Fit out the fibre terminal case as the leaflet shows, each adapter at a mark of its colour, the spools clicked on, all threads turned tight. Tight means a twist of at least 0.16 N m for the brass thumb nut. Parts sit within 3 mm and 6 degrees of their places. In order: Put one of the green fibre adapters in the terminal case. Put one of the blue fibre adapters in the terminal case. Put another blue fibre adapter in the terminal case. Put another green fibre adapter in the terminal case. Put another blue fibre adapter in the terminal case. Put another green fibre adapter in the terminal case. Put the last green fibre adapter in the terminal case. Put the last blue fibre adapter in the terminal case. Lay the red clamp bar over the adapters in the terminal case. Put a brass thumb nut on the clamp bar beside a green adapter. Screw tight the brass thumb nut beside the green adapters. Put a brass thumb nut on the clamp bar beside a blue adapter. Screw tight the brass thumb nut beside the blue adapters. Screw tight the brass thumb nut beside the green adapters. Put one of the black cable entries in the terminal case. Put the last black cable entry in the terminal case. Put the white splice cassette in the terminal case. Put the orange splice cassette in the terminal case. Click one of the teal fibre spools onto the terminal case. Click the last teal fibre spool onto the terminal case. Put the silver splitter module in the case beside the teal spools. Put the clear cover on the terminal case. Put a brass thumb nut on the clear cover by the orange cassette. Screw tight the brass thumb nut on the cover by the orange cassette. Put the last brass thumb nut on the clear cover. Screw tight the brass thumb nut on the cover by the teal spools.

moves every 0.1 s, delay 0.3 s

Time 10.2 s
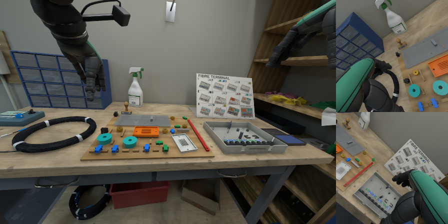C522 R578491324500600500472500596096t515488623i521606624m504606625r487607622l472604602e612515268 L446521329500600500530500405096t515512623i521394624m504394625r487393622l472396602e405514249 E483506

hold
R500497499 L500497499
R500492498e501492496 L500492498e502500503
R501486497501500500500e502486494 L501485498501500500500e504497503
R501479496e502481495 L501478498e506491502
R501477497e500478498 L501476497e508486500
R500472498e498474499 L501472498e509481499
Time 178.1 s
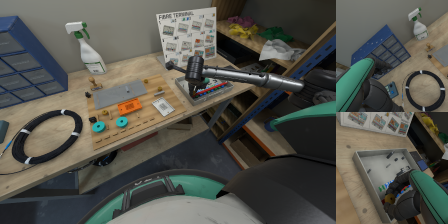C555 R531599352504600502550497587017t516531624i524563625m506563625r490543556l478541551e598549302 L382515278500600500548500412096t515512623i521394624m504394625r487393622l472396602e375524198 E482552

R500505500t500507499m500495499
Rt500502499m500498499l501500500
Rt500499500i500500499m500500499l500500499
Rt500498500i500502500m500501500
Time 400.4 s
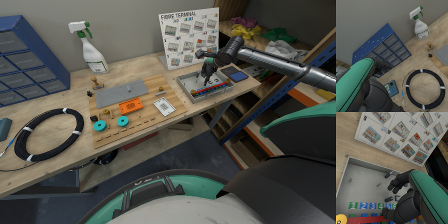C555 R548594373500600500497500600040t515519624i523574626m507574626r490541566l478540559e611542289 L382515278500600500548500412096t515512623i521394624m504394625r487393622l472396602e375524198 E482552

R492501491500480501500
R492501491500480501500
R492500491500480500500
R491500491500480500500
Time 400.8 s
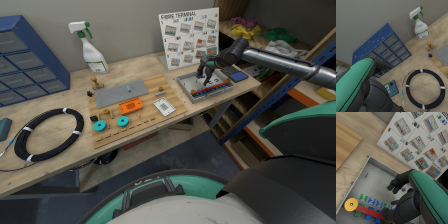C555 R545594370501600500471500596040t515519624i523574626m507574626r490541566l478540559e613540286 L382515278500600500548500412096t515512623i521394624m504394625r487393622l472396602e375524198 E482552

R491500491500480501500
R491501491500480501500
R492500491500480500500
R491501491500480500500e497500505
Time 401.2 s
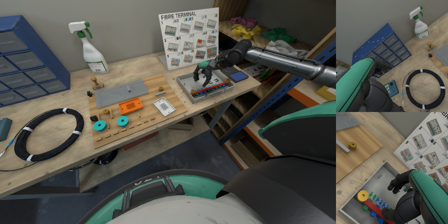C555 R541594366500600500442500581040t515519624i523574626m507574626r490541566l478540559e614539285 L382515278500600500548500412096t515512623i521394624m504394625r487393622l472396602e375524198 E482552

R491500491500480500500
R492500492500480500500
R492501491500480500500
R491501491500480500500
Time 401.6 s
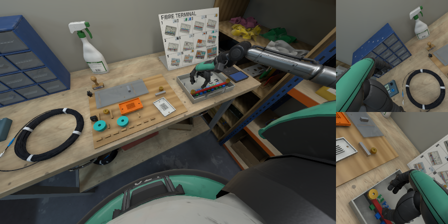C555 R538595362500600500423500564040t515519624i523574626m507574626r490541566l478540559e614539286 L382515278500600500548500412096t515512623i521394624m504394625r487393622l472396602e375524198 E482552

R491501491500480500500
R492500492500481500500
R495500494500488500500
hold
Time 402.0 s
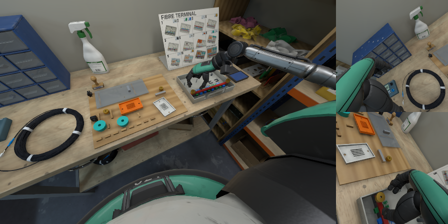C555 R534595358500600500408500539040t515519624i523574626m507574626r490541566l478540559e612541288 L382515278500600500548500412096t515512623i521394624m504394625r487393622l472396602e375524198 E482552

hold
hold
hold
R502505499
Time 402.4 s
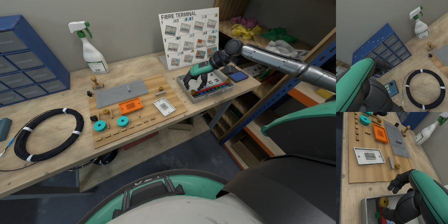C555 R532595355500600501402500518040t515519624i523574626m507574626r490541566l478540559e610543290 L382515278500600500548500412096t515512623i521394624m504394625r487393622l472396602e375524198 E482552

R504510498t500501500i500498500m500499500
R504511498t500506499i500496499m500497499
R502509499t500502500i500498500m500498500
R500505500t500504499i500498499m500498499
Rt500499500i500501500m500499500
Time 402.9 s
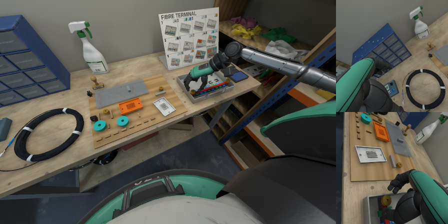C555 R533598355500600500402500519039t515520624i523574626m507574626r490541566l478540559e611543290 L382515278500600500548500412096t515512623i521394624m504394625r487393622l472396602e375524198 E482552

hold
Rt500498501m500500501
R500500500500499500500t500501500i500498500m500498500
R500501500500494500500t500505500
R500501500500488500500t500502500
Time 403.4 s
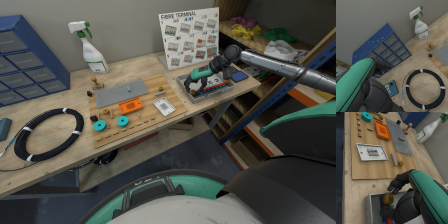C555 R533600355500600500402500519033t515523624i523572625m507572625r490541566l478540559e610544289 L382515278500600500548500412096t515512623i521394624m504394625r487393622l472396602e375524198 E482552

R500501500500485500500t500505500i500498500m500497500
R500502500500485500500t500498500i501500500m500500501
R500502499500491500500m500501500
hold
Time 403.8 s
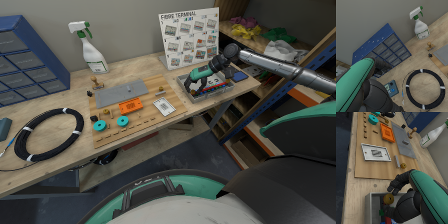C555 R533600355500600500400500507030t515525624i523570625m507570625r490541566l478540559e609545291 L382515278500600500548500412096t515512623i521394624m504394625r487393622l472396602e375524198 E482552

Rt500499500
Rt500502500i499498500m500497500
Rt500508500i499492500m500491500
Rt500504500i500496500m500497500
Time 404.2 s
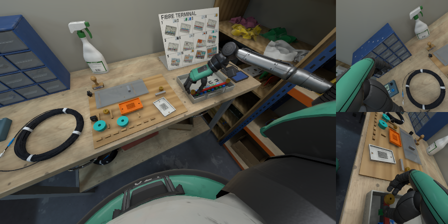C555 R533601355500600501400500496031t515523624i524570625m507570625r490541566l478540559e607547293 L382515278500600500548500412096t515512623i521394624m504394625r487393622l472396602e375524198 E482552

Rt501510498i500495499m500496498r500500499l501500499
Rt502521493i499491497m499491496r500500497l501500498
Rt503526490i498489496m499488495
R500499500t501519493i499492497m499491496r500500497l501500497
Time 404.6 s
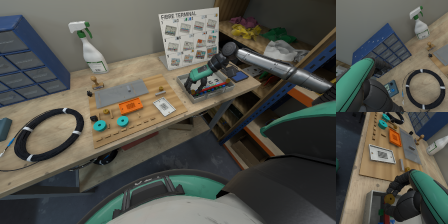C555 R533601355500600500400500497021t515529624i524565625m507566625r490541566l478540559e607547293 L382515278500600500548500412096t515512623i521394624m504394625r487393622l472396602e375524198 E482552

Rt501521492i498490497m500489496r500500497
Rt501521491m500489495l500500498
Rt502525490i498487496m500486495r500500497l500500498
Rl500500498
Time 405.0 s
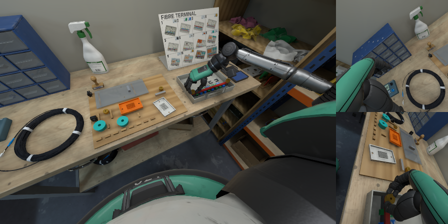C555 R533601355500600500400500497015t516533623i524563624m506565624r490540563l479540556e607547293 L382515278500600500548500412096t515512623i521394624m504394625r487393622l472396602e375524198 E482552

R499499500500505500500t502526489i498486495m499485494r500501497l500501498
R500499500500510500500t502527488r500501497l500501498
R500499500500513500500t502530487i498486495m499484493l500501498
R500499500500513500500t503532485i498485494m499483492r499501498
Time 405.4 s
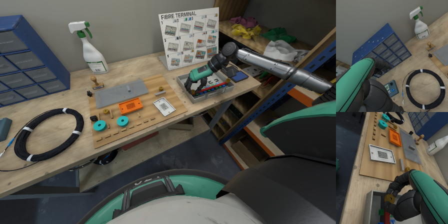C555 R533601355500600500400500497015t516533623i523562624m507564625r490540560l479540554e607547293 L382515278500600500548500412096t515512623i521394624m504394625r487393622l472396602e375524198 E482552

R500499500500513500500t504534483i498484494m499481491l500501499
R500499501500513500500i498485494r500501499
R500499501500514500500t506534483r500502499
R500499501500514500500t507534484i498487495
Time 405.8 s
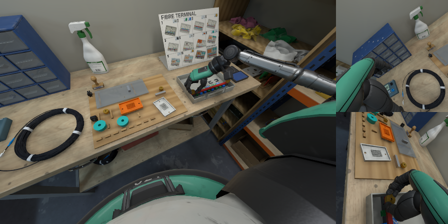C555 R533601355500600500401500515014t513533623i523560624m506564625r490542557l478541552e610545290 L382515278500600500548500412096t515512623i521394624m504394625r487393622l472396602e375524198 E482552

R500499501500514500500
R500499501500513500500t509532485i497489496m499481491
R500499501500514500500t511531486i497491496
R500499502500513500500t512529487i498492497m498482492
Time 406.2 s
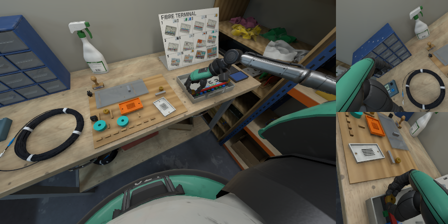C555 R532601354500600500406500534013t510533623i524558624m507565625r490543556l478542551e612543288 L382515278500600500548500412096t515512623i521394624m504394625r487393622l472396602e375524198 E482552

R500499502500508500500t512528488
R501499502500504500500t513528488i499493497
hold
hold
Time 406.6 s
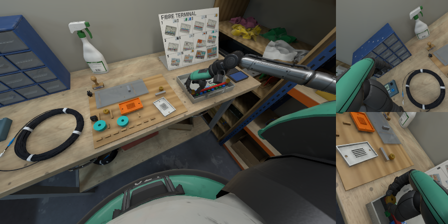C555 R532601354500600500413500550013t510533623i523558624m507566625r490543556l478542551e613541286 L382515278500600500548500412096t515512623i521394624m504394625r487393622l472396602e375524198 E482552

R501500501500506500500
R501500501500511500500
R500499501500509500500t512528488
Rt513529487i497491496m500481491
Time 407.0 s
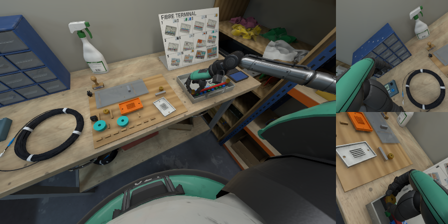C555 R532601354500600500414500551014t511533623i524558624m506566625r490543556l478542551e614541286 L382515278500600500548500412096t515512623i521394624m504394625r487393622l472396602e375524198 E482552

hold
R500499501500501500500
hold
Rt511523491i498492497m500485493
Rt504508498i499497499m500495498
Rt500499500i500501500m500501500
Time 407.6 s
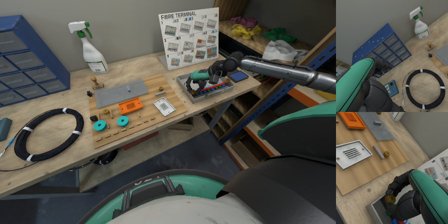C555 R532601355500600500419500559013t511534623i524559624m506565625r490543556l478542551e614540285 L382515278500600500548500412096t515512623i521394624m504394625r487393622l472396602e375524198 E482552

Rt500499500
Rt501499500i500502500m500502500
R500500500t501499500i500502500m500502500
Rt502494500i500506500m500505500r500499501l500499501
Rt503492501i500509501m500503500r500499502l500500503
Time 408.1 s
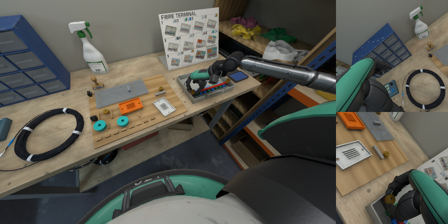C555 R532601355499600500420499560018t510531623i525561624m506567625r490543556l478542551e614540285 L382515278500600500548500412096t515512623i521394624m504394625r487393622l472396602e375524198 E482552

Rt504493501i499509501m500501500r500498506l500499503
Rt503497501i499504501r500499504l501497504
R500499500r500498506l501498505
R500493500r500499505l500500503
R498487500500501500500t500498500i500502500m501502500l500501503
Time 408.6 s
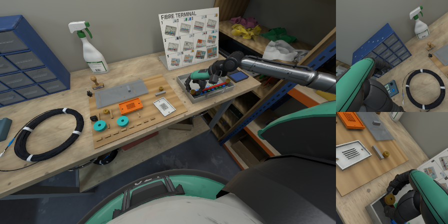C555 R532601355500600500420499560031t513524624i525569625m506571625r490542558l478541553e614540285 L382515278500600500548500412096t515512623i521394624m504394625r487393622l472396602e375524198 E482552

R490485502500504500500l500500502
R479487506500507499500r500500501
R466491509500510499500m500501500e482515523
R458494512500513500500
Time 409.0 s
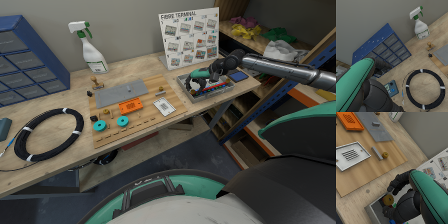C555 R532598355500600500420500560033t515523624i524571625m506571625r490540565l478540558e614539285 L382515278500600500548500412096t515512623i521394624m504394625r487393622l472396602e375524198 E482552

R454494513500515500500
R454495513500516500500
R455495513500516500500
R458496511500514500500
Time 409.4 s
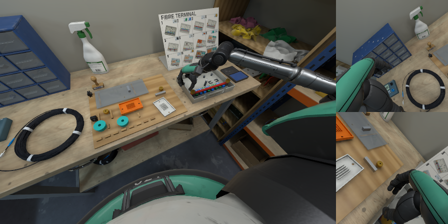C555 R520594358500600500429500571036t515521624i524572625m507573625r490540566l478539559e607545293 L382515278500600500548500412096t515512623i521394624m504394625r487393622l472396602e375524198 E482552

R466497509501511499500
R474497507501509499500
R486499504
hold
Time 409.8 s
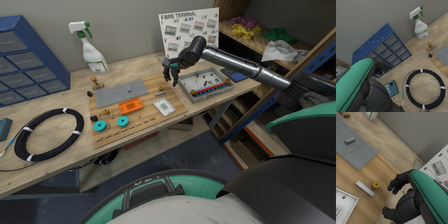C555 R501592363500600499447500585036t515521624i524572625m506573625r490540566l478539559e591554305 L382515278500600500548500412096t515512623i521394624m504394625r487393622l472396602e375524198 E482552

hold
hold
hold
hold
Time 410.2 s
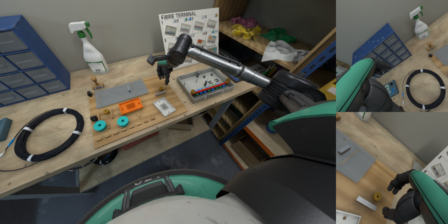C555 R494592365500600500454500589036t515521624i524572625m506573625r490540566l478539559e583556309 L382515278500600500548500412096t515512623i521394624m504394625r487393622l472396602e376524198 E482552

B501498507
B504495521
B507492537
B509489550
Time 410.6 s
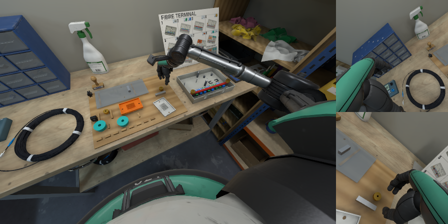C555 R494592365500600500454500589036t515521624i524572625m506573625r490540566l478539559e583556309 L382515278500600500548500412096t515512623i521394624m504394625r487393622l472396602e375524198 E482552

B511486561
B513484569
B514484574
B514484575
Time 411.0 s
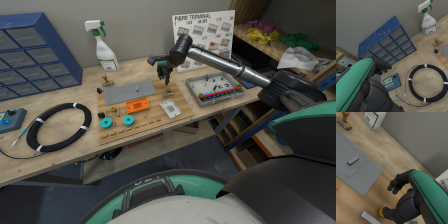C555 R494592365500600500454500589036t515521624i524572625m506573625r490540566l478539559e585556306 L382515278500600500548500412096t515512623i521394624m504394625r487393622l472396602e374524200 E482552

B513484572
B512485566
B510488556
B508491543
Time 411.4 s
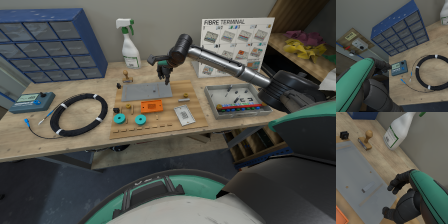C555 R494592365500600500454500589036t515521624i524572625m506573625r490540566l478539559e585556306 L382515278500600500548500412096t515512623i521394624m504394625r487393622l472396602e374524200 E482552

B505494528
R499499499
hold
hold
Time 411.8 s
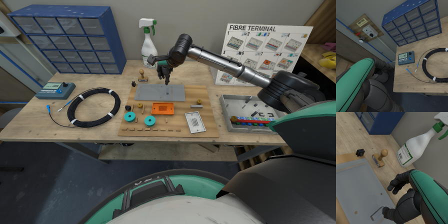C555 R494592365500600500454500589036t515521624i524572625m506573625r490540566l478539559e584556307 L382515278500600500548500412096t515512623i521394624m504394625r487393622l472396602e375524199 E482552

hold
hold
hold
R489498502498503501500
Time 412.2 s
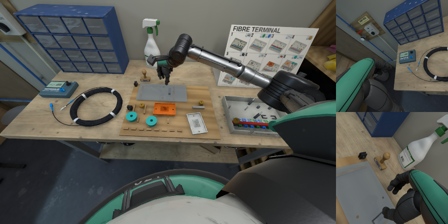C555 R494592365500600500454500589036t515521624i524572625m506573625r490540566l478539559e583556309 L382515278500600500548500412096t515512623i521394624m504394625r487393622l472396602e375524198 E482552

R476496504496506501500
R462496507494508501500
R455498508494510501500
R451499509496512500500
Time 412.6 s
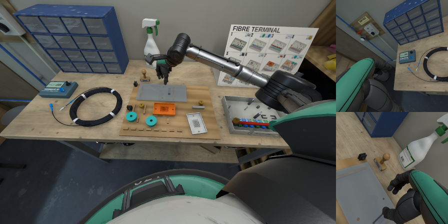C555 R491591365499600498456501590036t515521624i524572625m506573625r490540566l478539559e582556309 L382515278500600500548500412096t515512623i521394624m504394625r487393622l472396602e375524198 E482552

R451500510498514499500
R454500511501515498500
R457500512504515498500e446489503
R464505513507514498500
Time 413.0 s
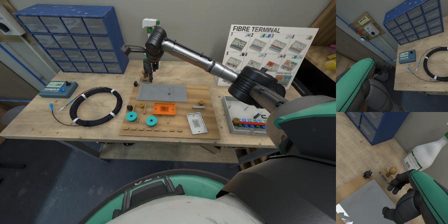C555 R473591368498600491470508595036t515521624i524572625m506573625r490540566l478539559e562557315 L382515278500600500548500412096t515512623i521394624m504394625r487393622l472396602e375524198 E482552

R473512512508512498500
R485520508506508499500
R494523504
R500516501
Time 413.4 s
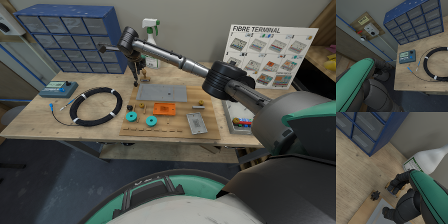C555 R456592373500600496490504599036t515521624i524572625m506573625r490540566l478539559e540553316 L382515278500600500548500412096t515512623i521394624m504394625r487393622l472396602e375524198 E482552

R501506500
hold
hold
hold
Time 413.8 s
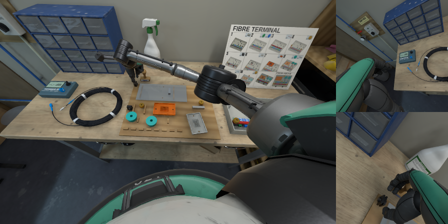C555 R453599374500600500495501600036t515521624i524572625m506573625r490540566l478539559e533555314 L382515278500600500548500412096t515512623i521394624m504394625r487393622l472396602e375524198 E482552

hold
R499500500
hold
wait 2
R500500500500493500500t501503500m500498500
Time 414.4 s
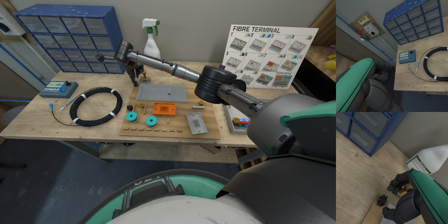C555 R453599374500600500495500600036t515521624i524572625m506573625r490540566l478539559e533555314 L382515278500600500548500412096t515512623i521394624m504394625r487393622l472396602e375524198 E482552

R500500500500485500500t501507499i500498500m500496499r500500499l501500499
R500500500500481500500t500502500i500499500m500499500r500500501l501500500
R500500500500480500500t500499500i500499500r500500501
R500500499500480500500r500500501
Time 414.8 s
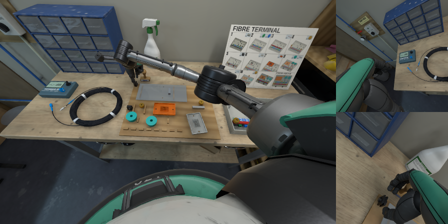C555 R453599374500600500494500600036t515521624i524572625m506573625r490540566l478539559e534556314 L382515278500600500548500412096t515512623i521394624m504394625r487393622l472396602e375524198 E482552

R500500500500481501500
R499499500500481501500e512498502
R500499500500481501500
R500499500500481501500
